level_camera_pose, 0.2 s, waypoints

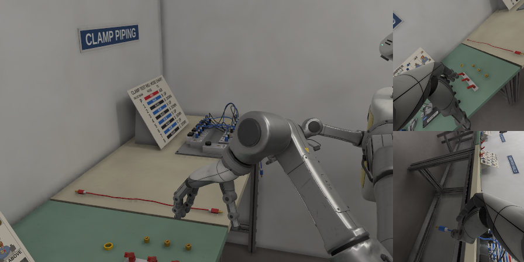R 325 649 1505, -53 72 45, -65 0 -76, 13, tips 15 30 134, 16 71 136, 7 47 80, -11 43 71. L 24 417 679, 0 100 0, 89 0 -45, 104, tips 9 10 133, 25 -112 135, 7 -113 135, -11 -113 131. Base. Camera 1469, 0 32 95, 100 1 0
R581662626447572545435500424013t500500500i500500500m500500500r500500500 L506604420500600500589500455104t500500500i500500500m500500500r500500500 B500500500

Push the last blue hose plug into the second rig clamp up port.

R580669627445571545436500423012i500500499r500500499 B499500500
